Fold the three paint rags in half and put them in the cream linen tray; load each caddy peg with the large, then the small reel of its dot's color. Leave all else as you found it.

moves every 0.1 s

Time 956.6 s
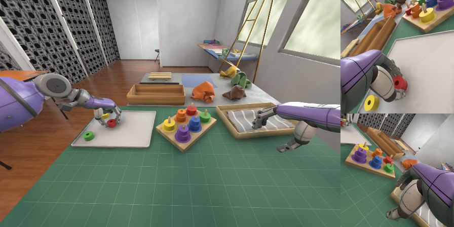C537 R567565302493598516464482592060t515509625i521584625m504584625r487585622e624532212 L434586342500600500427500431028t515476624i524434626m506432625r490458557e384542261 E500537

L502472500e500487501
L506468501
L512469503500500500500
L518473505
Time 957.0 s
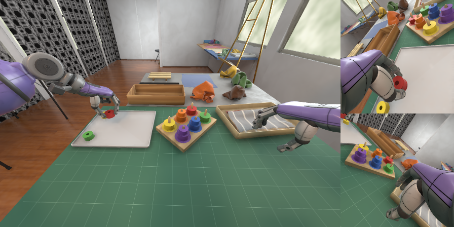C537 R567564301493598516464482592060t515509625i521584625m504584625r487585622e624532212 L437573343500600500427500431028t515476624i524434626m506432625r490458556e385536263 E500537

L525480506
L531484507
L534489507
L534495508e515494516
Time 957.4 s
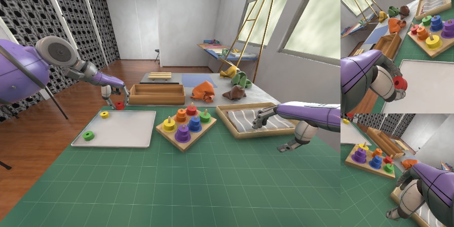C537 R567564301493598516464482592060t515509625i521584625m504584625r487585622e624532212 L449566346500600500427500431028t515476624i524434626m506432625r490458556e391534270 E500537

L535499508e516494516
L534500507
L534500507
L534500508
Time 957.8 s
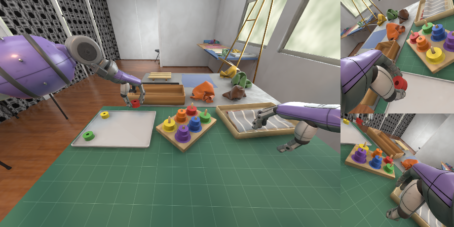C537 R567565301493598516464482592060t515509625i521584625m504584625r487585622e624532212 L464566349500600500427500431028t515476624i524434626m506432625r490458556e399532278 E500537

L534500508
L535500508
L535500508e524494515
L536500508
